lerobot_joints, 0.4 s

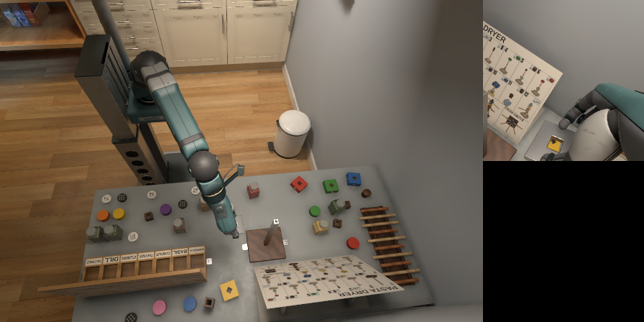R joints 67 42 60 42 25, 367 -658 340, 24 8 -97, 5 -100 -7, 25, tips 16 19 124, 16 74 125, 6 45 64. Torso joints 696. Base. Camera 337 -893 1115, 9 50 -86, 99 -12 3
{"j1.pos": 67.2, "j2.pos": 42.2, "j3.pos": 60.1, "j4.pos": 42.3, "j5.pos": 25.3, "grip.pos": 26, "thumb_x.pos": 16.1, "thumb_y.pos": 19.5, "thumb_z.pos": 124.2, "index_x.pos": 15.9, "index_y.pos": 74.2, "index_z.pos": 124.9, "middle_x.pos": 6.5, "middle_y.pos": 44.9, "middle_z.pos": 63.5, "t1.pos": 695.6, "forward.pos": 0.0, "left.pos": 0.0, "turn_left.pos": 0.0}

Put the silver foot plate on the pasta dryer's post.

{"j1.pos": 63.6, "j2.pos": 50.0, "j3.pos": 45.9, "j4.pos": 42.1, "j5.pos": 38.5, "grip.pos": 10, "thumb_x.pos": 17.4, "thumb_y.pos": 42.5, "thumb_z.pos": 118.2, "index_x.pos": 17.8, "index_y.pos": 51.9, "index_z.pos": 119.0, "middle_x.pos": 6.5, "middle_y.pos": 45.0, "middle_z.pos": 63.5, "t1.pos": 695.7, "forward.pos": -0.1, "left.pos": 0.0, "turn_left.pos": 0.0}
